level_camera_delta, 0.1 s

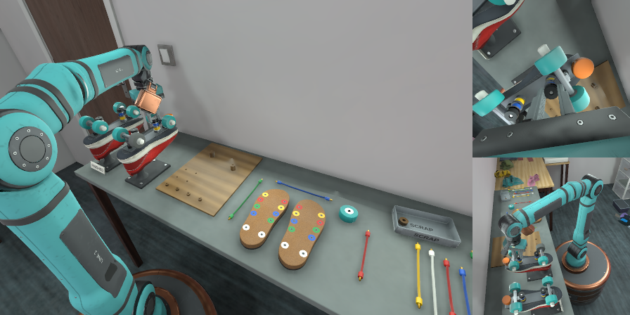R -350 397 843, 0 100 0, 78 0 62, 24. Camera 1413, -3 59 81, 100 5 0

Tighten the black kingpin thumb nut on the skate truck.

R500500500500556500476
